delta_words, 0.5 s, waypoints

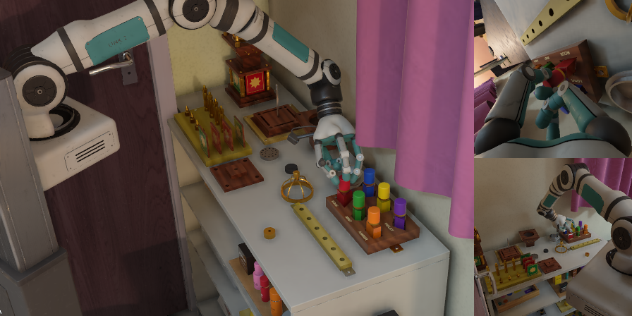R 166 1028 1431, 10 70 -70, 90 23 36, 20, tips 0 -16 147, -22 7 87, -9 -14 111, -12 17 149, -39 -13 146. Base. Camera 1115, -4 55 83, 100 8 0

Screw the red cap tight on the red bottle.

R down 2 cw 2 open 13t500487497i501499506m498498493r497504500l500500500
